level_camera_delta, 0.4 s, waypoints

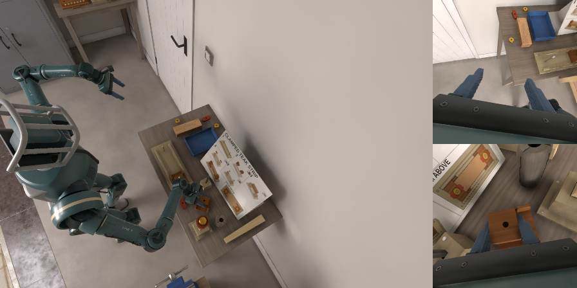R 74 1349 334, 67 71 -22, -31 0 -95, 44. L -413 1089 865, 61 79 9, 13 1 -99, 80. Base. Camera 2189, 9 88 46, 99 -10 0

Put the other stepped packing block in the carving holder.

R495474505500497500490 B500500500
